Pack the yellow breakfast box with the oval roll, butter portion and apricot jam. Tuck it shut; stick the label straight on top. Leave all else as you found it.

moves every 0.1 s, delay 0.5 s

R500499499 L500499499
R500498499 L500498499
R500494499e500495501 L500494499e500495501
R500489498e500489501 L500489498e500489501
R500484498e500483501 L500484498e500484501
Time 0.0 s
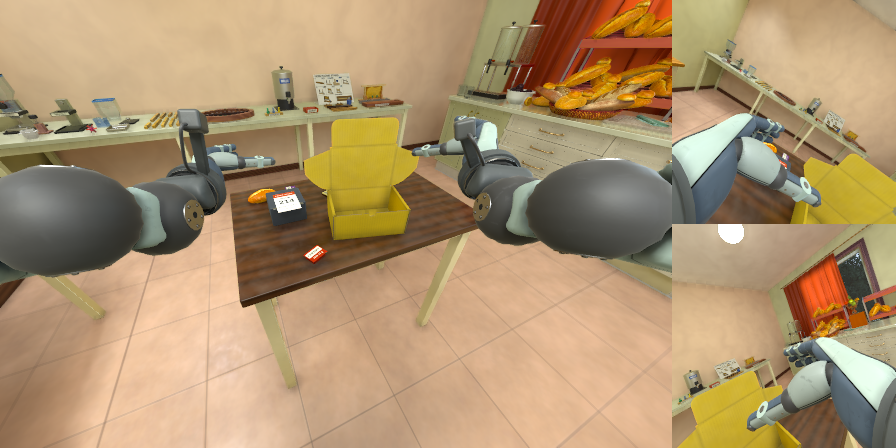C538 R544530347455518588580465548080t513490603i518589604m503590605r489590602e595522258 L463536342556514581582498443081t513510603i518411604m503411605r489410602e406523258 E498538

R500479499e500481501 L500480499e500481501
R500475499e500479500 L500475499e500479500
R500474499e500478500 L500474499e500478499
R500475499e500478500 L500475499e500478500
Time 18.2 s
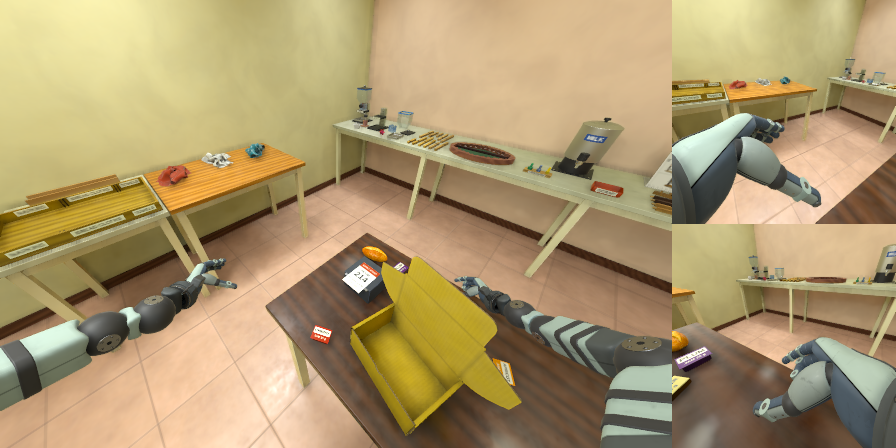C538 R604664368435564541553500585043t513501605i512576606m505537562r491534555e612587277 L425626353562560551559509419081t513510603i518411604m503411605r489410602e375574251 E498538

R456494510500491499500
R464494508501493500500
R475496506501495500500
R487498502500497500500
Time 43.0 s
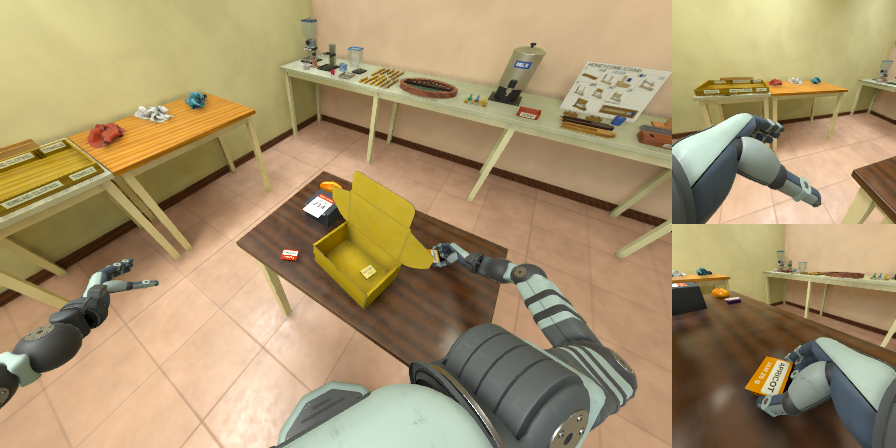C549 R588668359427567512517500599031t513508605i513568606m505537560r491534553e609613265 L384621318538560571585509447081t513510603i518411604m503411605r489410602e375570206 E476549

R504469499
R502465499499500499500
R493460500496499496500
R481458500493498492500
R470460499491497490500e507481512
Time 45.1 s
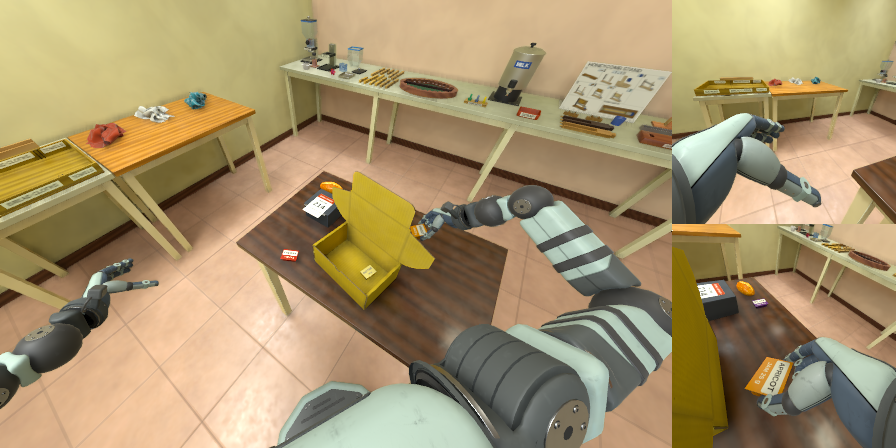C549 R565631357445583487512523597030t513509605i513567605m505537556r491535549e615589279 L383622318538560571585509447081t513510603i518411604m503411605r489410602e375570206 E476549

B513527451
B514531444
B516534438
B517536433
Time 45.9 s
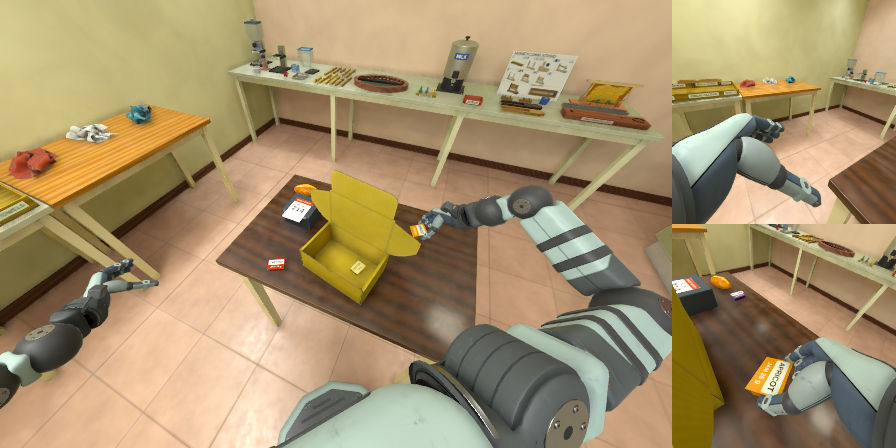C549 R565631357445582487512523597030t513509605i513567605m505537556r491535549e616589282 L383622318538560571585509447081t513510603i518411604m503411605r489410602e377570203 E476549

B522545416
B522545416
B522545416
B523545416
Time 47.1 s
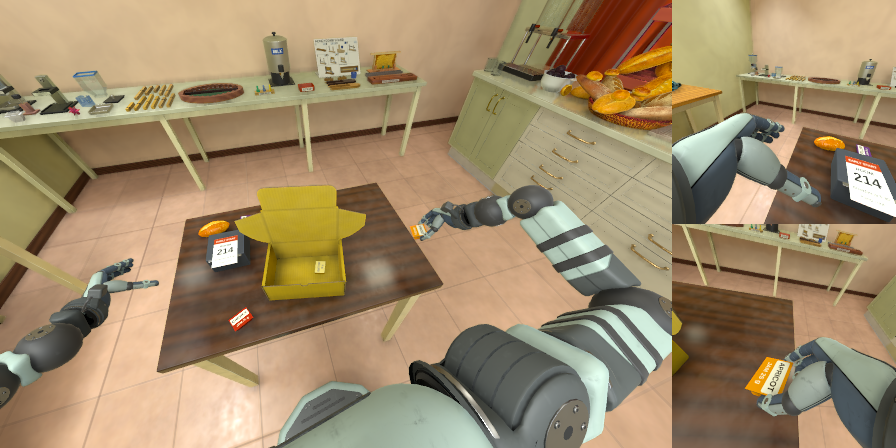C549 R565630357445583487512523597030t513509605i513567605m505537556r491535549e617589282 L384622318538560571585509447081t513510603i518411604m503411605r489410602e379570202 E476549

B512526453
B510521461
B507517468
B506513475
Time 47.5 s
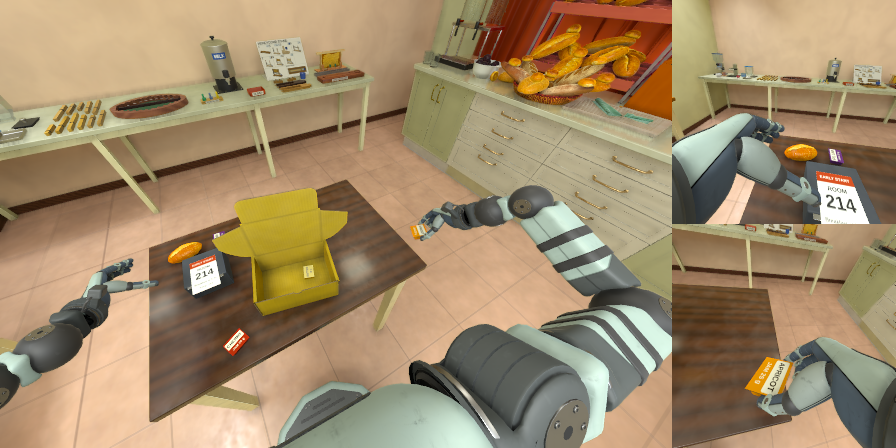C549 R565630357445583487512523597030t513509605i513567605m505537556r491535549e616589281 L384622318538560571585509447081t513510603i518411604m503411605r489410602e378570203 E476549

B504509483
B502505492
hold
hold
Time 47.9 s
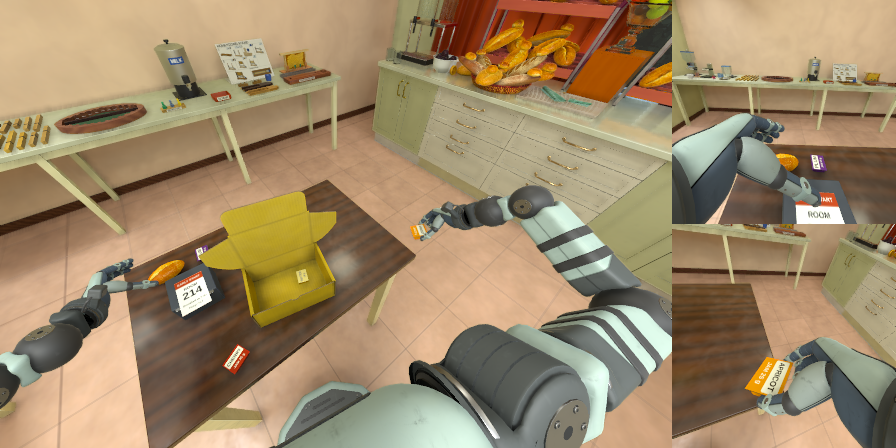C549 R566630357445583487512523597030t513509605i513567605m505537556r491535549e616589280 L384622318538560571585509447081t513510603i518411604m503411605r489410602e377570204 E476549

hold
hold
hold
R498499498
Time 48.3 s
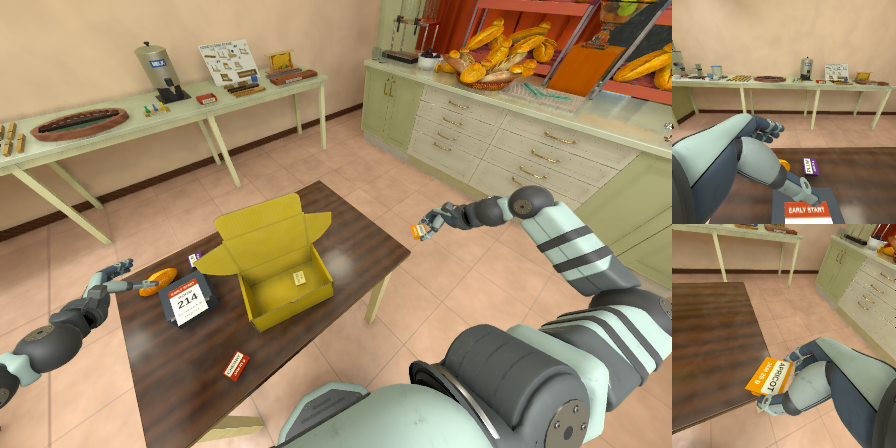C549 R566630357445583487512523597030t513509605i513567605m505537556r491535549e616589278 L384622318538560571585509447081t513510603i518411604m503411605r489410602e376570206 E476549

R488498495500499498500
R476497492501497495500
R462496488501495493500
R452495485501494492500t499506500m500501499r500500499
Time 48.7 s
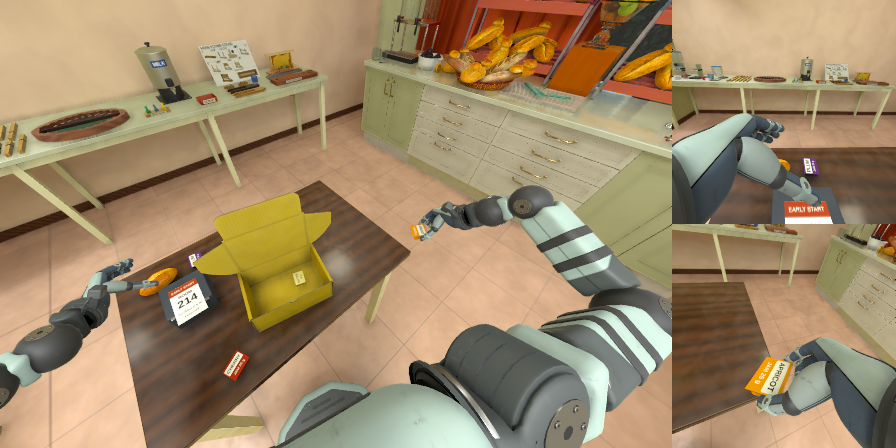C549 R565631357445583487512523597030t513509605i513567605m505537556r491535549e615589279 L384622318538560571585509447081t513510603i518411604m503411605r489410602e375570206 E476549

R447494483502493493500
R447495483502493494500
R448495483501493496500
R448496483501492497500
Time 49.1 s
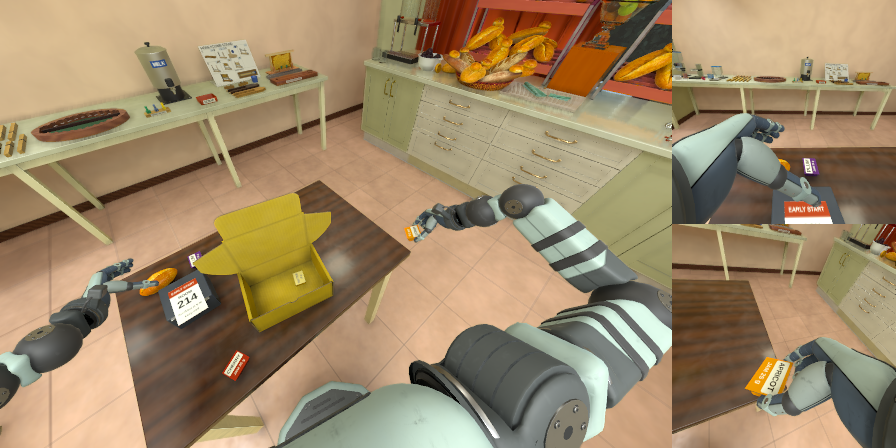C549 R556630354451586486510522597030t513509605i513567605m505537556r491535549e615585282 L383622318538560571585509447081t513510603i518411604m503411605r489410602e375570206 E476549

R448496482502492498500
R448496483502492499500
R447497483502492500500
R448498483502492501500
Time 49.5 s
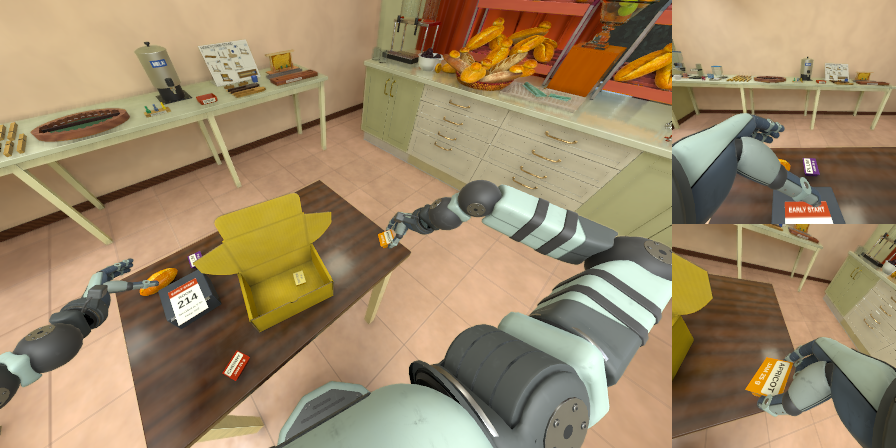C549 R537629348460590484503519598031t512509605i513567605m505538555r491535548e611574292 L384622318538560571585509447081t513510603i518411604m503411605r489410602e376570206 E476549

R448499482502492502500e451482525
R448499483502492502500e451487522
R448500483502492503500e450492519
R449501484502492504500e451495515
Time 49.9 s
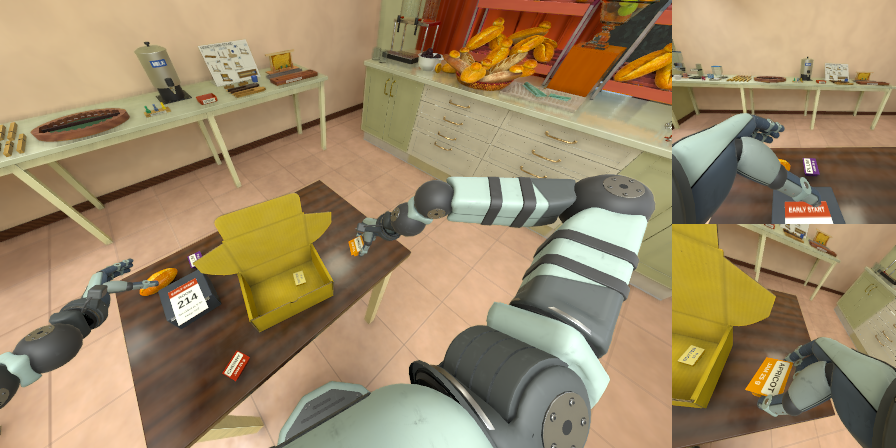C549 R515627341465592481492517598031t512509605i513567605m505538555r491535548e597557307 L384622318538560571585509447081t513510603i518411604m503411605r489410602e376570206 E476549

R450503484503492504500t501507500e453500513
R450504484503492504500
R450506484503492505500
R450509484503493506500
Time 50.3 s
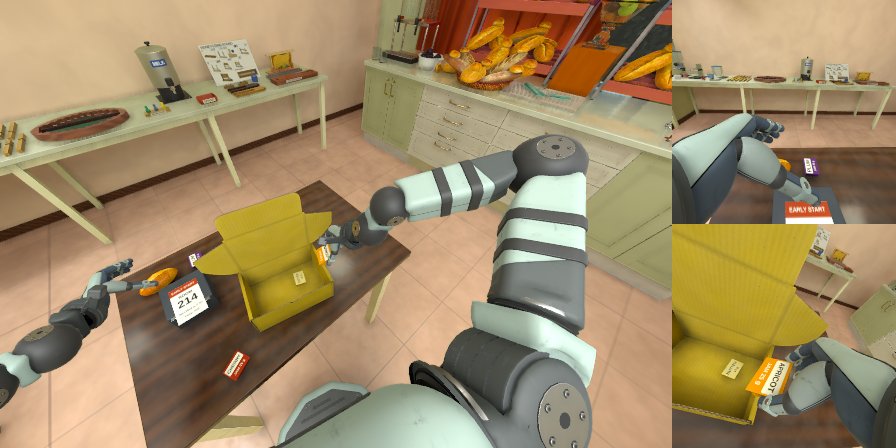C549 R492627334466592480480514597031t512509605i513567605m505538555r491535548e576548318 L384622318538560571585509447081t513510603i518411604m503411605r489410602e376570205 E476549

R452514485504494506500
R455519487504495505500
R468529492503497504500e467529503
R482539499502499502500e480537505
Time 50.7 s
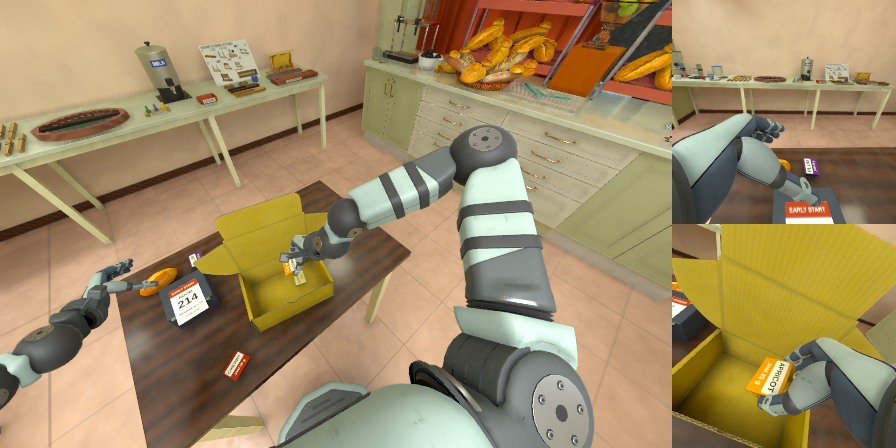C549 R470629328463591479468509594031t512509605i513567605m505538555r491535548e556547324 L384622318538560571585509447081t513510603i518411604m503411605r489410602e376570205 E476549

R493545504e486537504
R498547506e490534502
R500541504e493531501
R501534502
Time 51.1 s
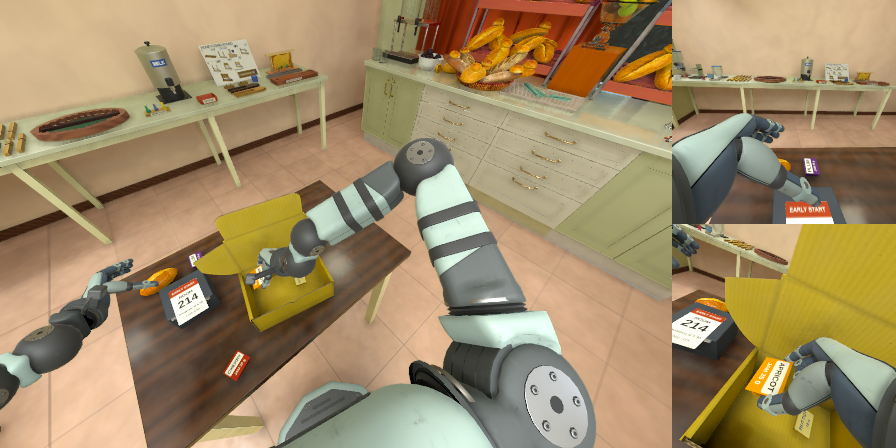C549 R449636322458589480459502591031t513509605i513567605m505538555r491535548e536553326 L384622318538560571585509447081t513510603i518411604m503411605r489410602e376570205 E476549

R504526501
R506518501
R508513502
R508509503
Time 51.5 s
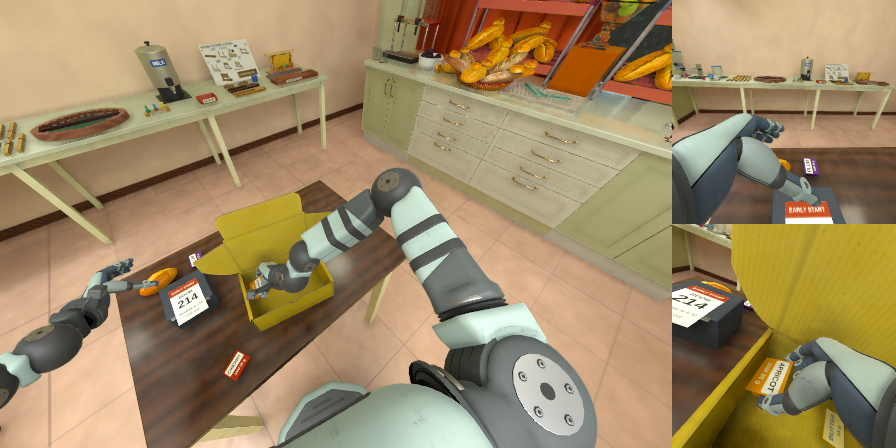C549 R445657324458588481459501591031t513509605i513567605m505538555r491535548e528571327 L384622318538560571585509447081t513510603i518411604m503411605r489410602e376570205 E476549

R506505502
hold
hold
hold
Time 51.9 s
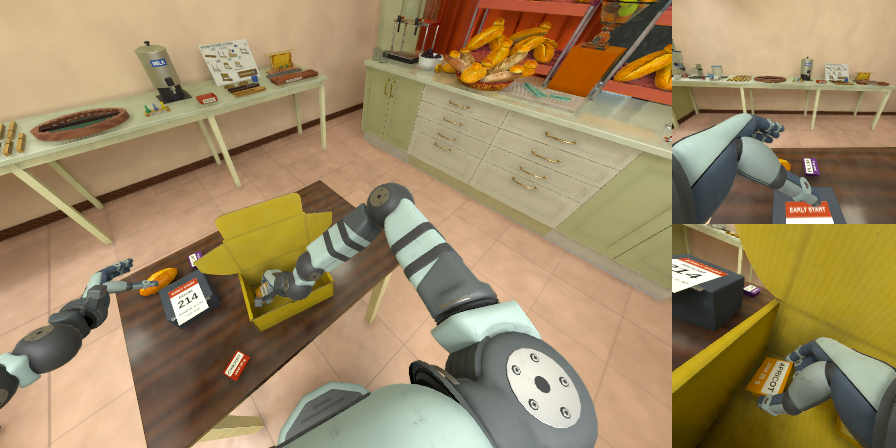C549 R447666324458588481459500591031t513509605i513567605m505538555r491535548e528576327 L384622318538560571585509447081t513510603i518411604m503411605r489410602e376570205 E476549

R502501500500500501500t500503500i500497500 L492507501501502501500t500497501i500503501m500503500r500504500
Rt501500500i500500501 L482516503502505502500t500495501m500501500
Rt500499500i500501500 L470523505502507502500t500485503i500508502m500505500
R500499499501500499500t499499500 L461527506501508501500t500499500i500501500m500502500
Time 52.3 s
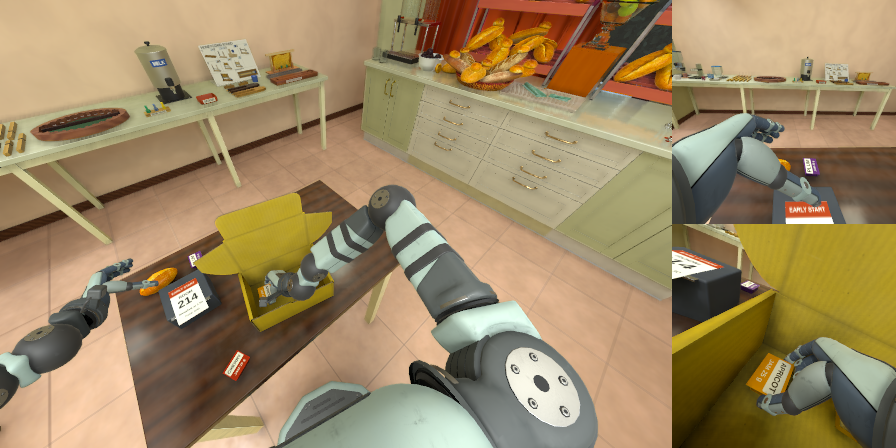C549 R448668325457588481459500591031t513509605i513567605m505538555r491535548e529577327 L384622318538560571585509447081t513510603i518411604m503411605r489410602e376570205 E476549

R500492499t499499500i500501499 L457530507500508501500
R501483499t499499500i500501500 L457531508500507502500t500506499
R503473499t500495500i500505500 L460531509500506502500i500499500
R504465497t500491500i500510500m500499504r500499503 L466530509499506503500
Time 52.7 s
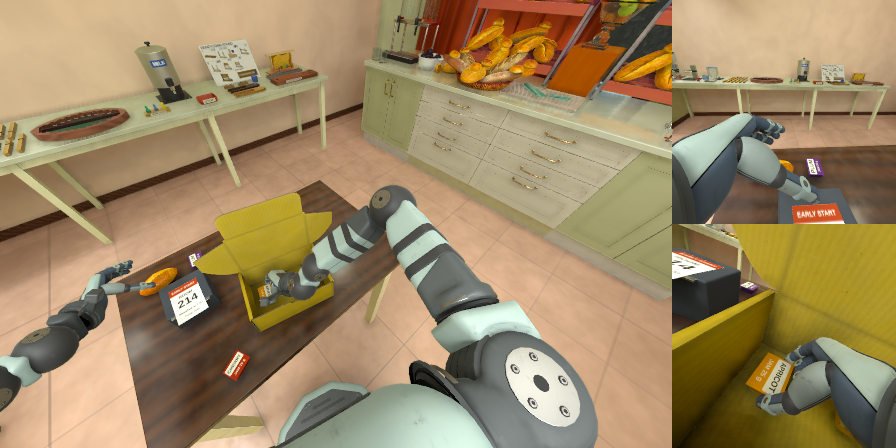C549 R448668325456588480459500591032t514508605i513568606m505538555r491535548e529578328 L379626319541559570582511444081t513507604i518414605m503412605r490414602e376571207 E476549

R505457495m500499506r500499505 L477526509498504504500
R507452496499500501500t500496500m500499506e514468499 L487520508498502504500
R517454501499502504500m500500504r500500504e529475501 L495510504
R528460506500504507500
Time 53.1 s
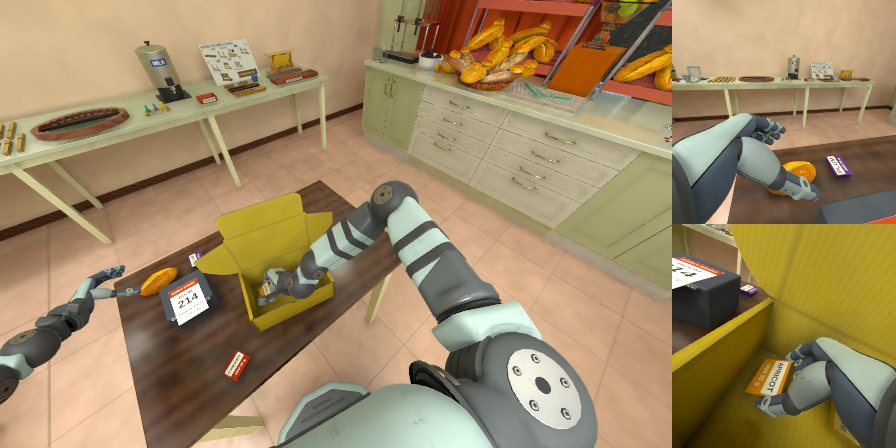C549 R448663325457589481459500591034t513507605i513569605m505538555r491535548e530575327 L361640322547559565575512435080t513507604i518414605m503414605r490414602e376575218 E476549

R538469512501506510500r500500502 L501498499
R544477516501508511500t499501499m500500501
R546484519501509510500
R546488521502510509500
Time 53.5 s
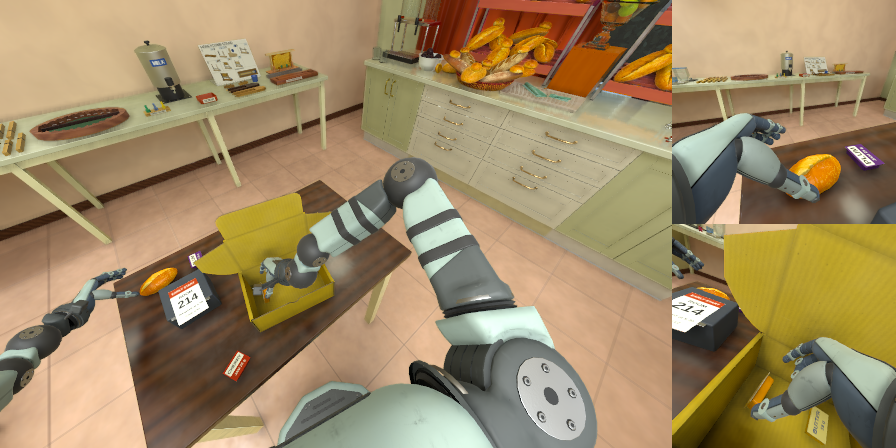C549 R451645324456588481459500591046t513498605i513579605m505536560r491534553e534563327 L351651326549563561571513430080t513507604i518414605m503414605r490414602e380586232 E476549

R547491522503510508500e562521483
R547493523503510508500
R546495525503510507500
R546496526503511507500
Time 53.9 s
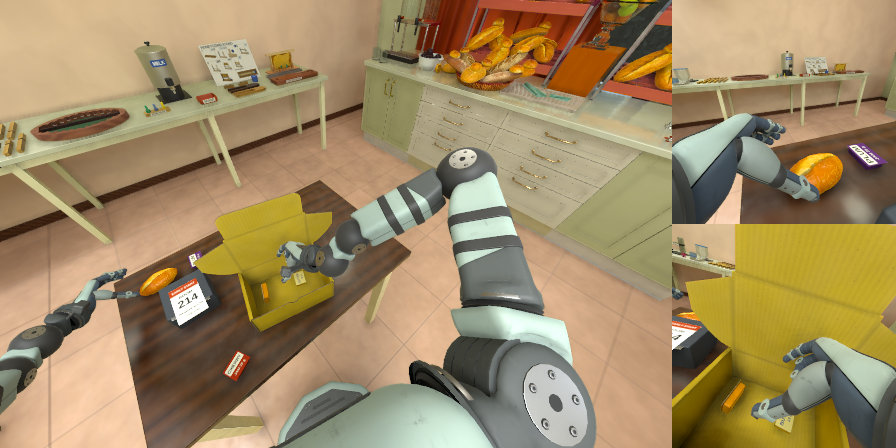C549 R466633330443581487469493595045t513500605i513579605m505537562r491534555e556558327 L351651326548563561571513431080t513507604i518414605m503414605r490414602e380587233 E476549

R545497527502512507500
R543497527501512507500
R541496528500513506500
R536495527498513506500
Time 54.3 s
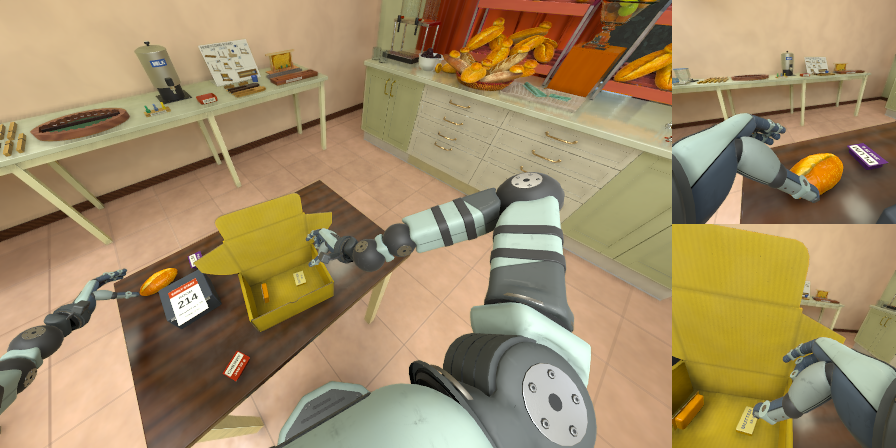C549 R485629340432574499485487598045t512500604i513579605m505536562r491534555e583565320 L351651326548563561571513431080t513507604i518414605m503414605r490414602e380588233 E476549

R527495522498511505500
R519495516498508504500
R509497508
hold
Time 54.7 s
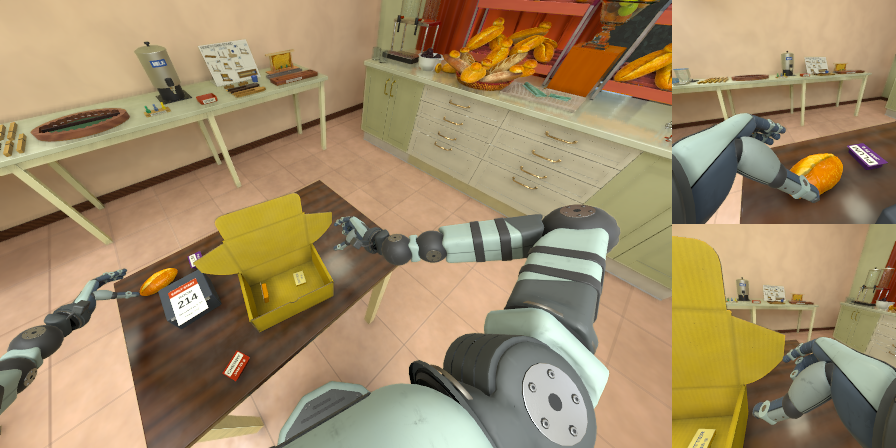C549 R503628352426566513503484599045t512500604i513579605m505536562r491534555e600572307 L350651326548563561571513431080t513507604i518414605m503414605r490414602e379588233 E476549

hold
R501499499
hold
hold
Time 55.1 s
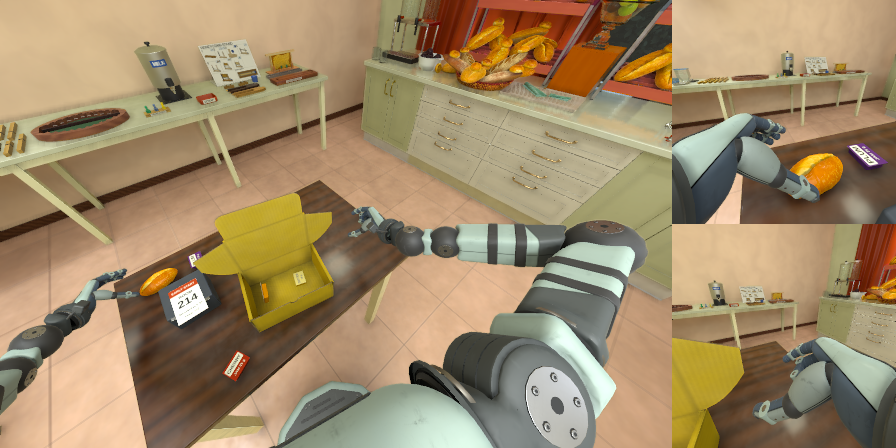C549 R513626361425562522518488598045t512500604i513579605m505536562r491534555e606574300 L350651327548563561571513431080t513507604i518414605m503414605r490414602e379588233 E476549

R490503493501499497500t500503500i500497500
R479508487501498493500t500507500i500493500
R467512480502497489500t500510500i500490500e470493532
R460514477504496487500t500511500i500489500e459493538
R456516473504494486500t500511500i500489500e450491540
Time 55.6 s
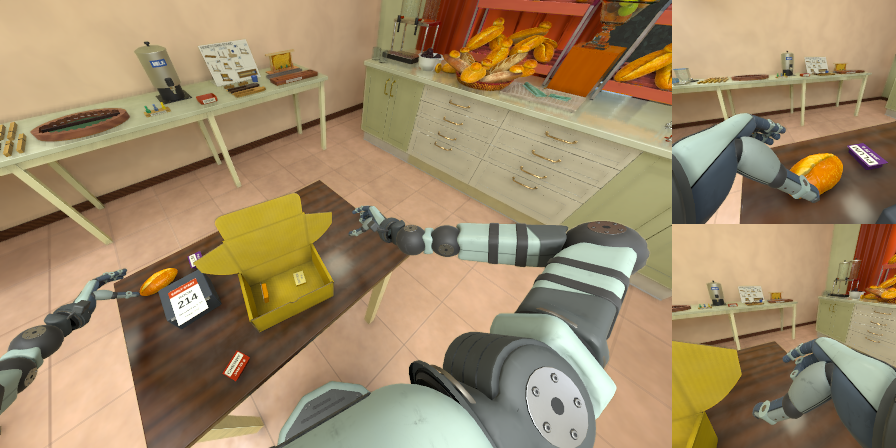C549 R514626361425562522518488598045t512500604i513579605m505536562r491534555e606574300 L350651327548563561571513431080t513507604i518414605m503414605r490414602e379588233 E476549

R457516471504492487500t500510500i500489500e445491536
R458515470505490488500t500509500i500490500e442495531
R458514469505489488500t501508500i500496500
R459511469503487489500t501502500i500496500
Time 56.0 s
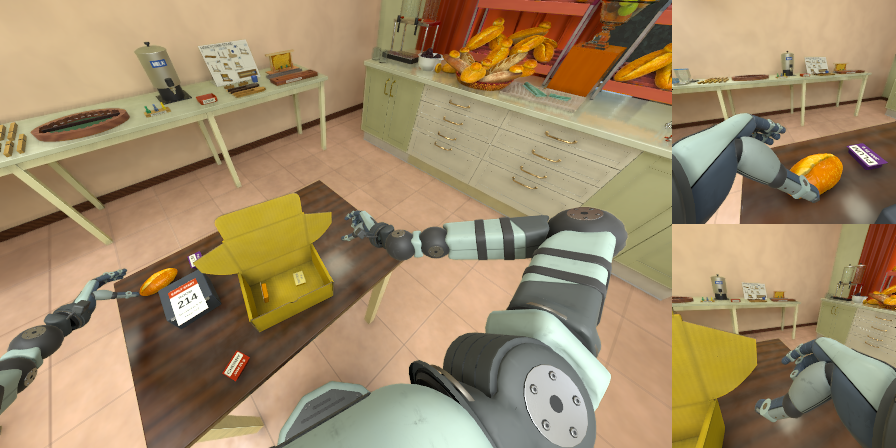C549 R506629357430568521515484598036t512505604i513573605m505536562r491534555e600572307 L350651327548563561571513431080t513507604i518414605m503414605r490414602e379588233 E476549

R461509470501485490500t500502500
R463504473498484491500
R462499475495484491500t501511498i502488497m500500498r500500499
R461495479492486491500t500501500i500499500m501500500r500499500
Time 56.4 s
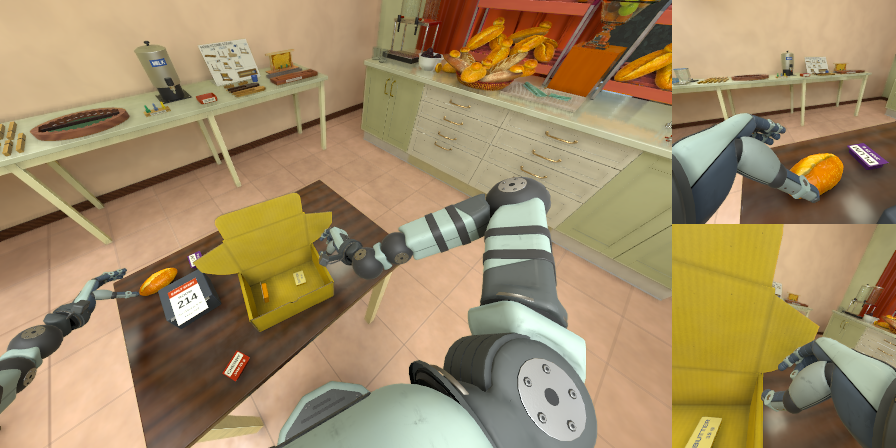C549 R488636345442579519500477597018t512517604i513560605m505536562r491534555e578568322 L351651326548563561571513431080t513507604i518414605m503414605r490414602e380587233 E476549

R460494482490488491500t500506499i500494499m500500499r500500499
R460499484489491492500t499497501i498505501m500500501r500500501
R463507487490494493500
R471521492494496496500e470517497
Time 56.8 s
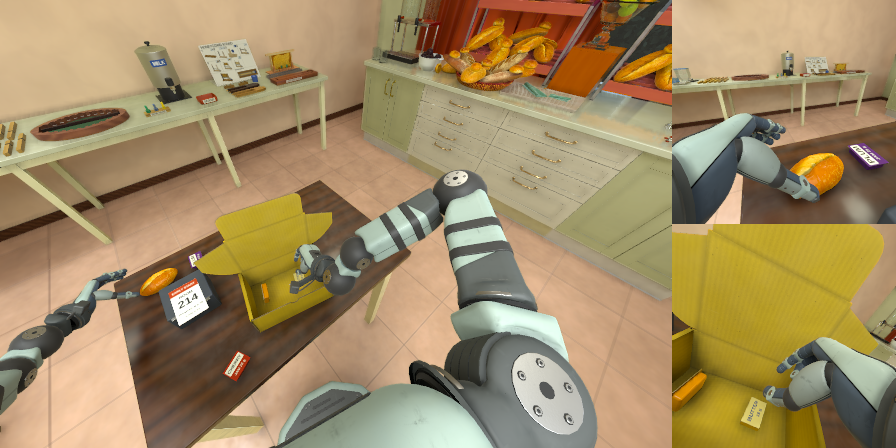C549 R471640333452587509476476594013t513521604i513556605m505536562r491534555e557570329 L351652326548563561571513431080t513507604i518414605m503414605r490414602e380588233 E476549

R479533495
R487536497
R491530498
R496525499
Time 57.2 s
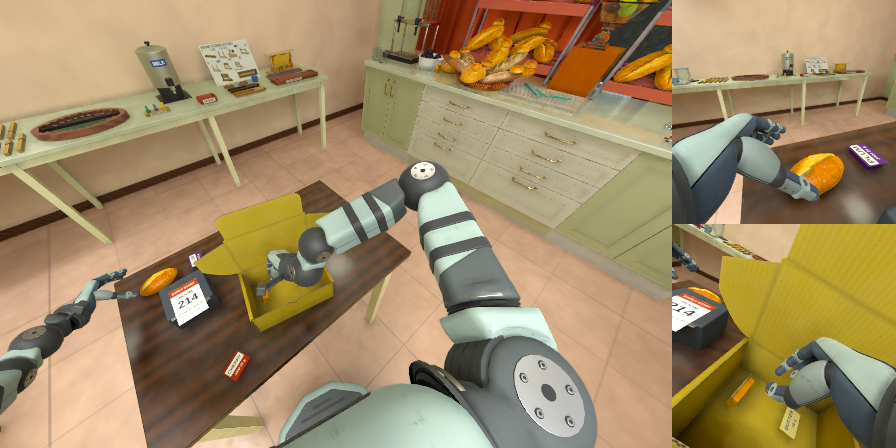C549 R454640324463592489458493590005t513526604i513551604m505536561r491534555e539565328 L351652326548563561571513431080t513507604i518414605m503414605r490414602e380588233 E476549

R500520500
R505515502
R509509503
R512504505
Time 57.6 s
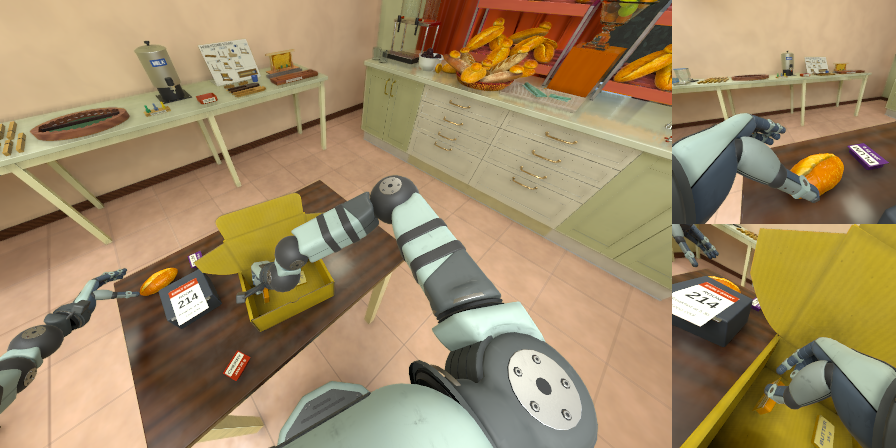C549 R444651321467593483454500589009t512524604i513555605m505537562r491534556e528573327 L351651326548563561571513431080t513507604i518414605m503414605r490414602e380587233 E476549

R513500505
R514499506
R513497506e513499503
R512493505e513498502
